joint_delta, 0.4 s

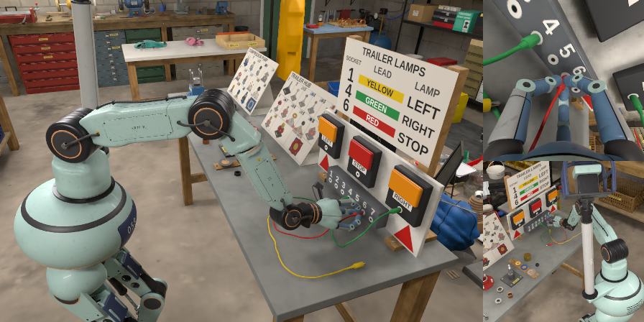R joints 6 65 80 -35 -51 82, 768 22 870, 90 35 -24, 42 -80 42, 6, tips 0 -11 145, 7 4 145, -11 7 145. Torso joints 288. Base. Camera 430 -835 1545, -2 87 -50, 100 2 1

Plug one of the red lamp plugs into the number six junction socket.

R497492488481543518509t500521487i475486480m527484479 B500500500
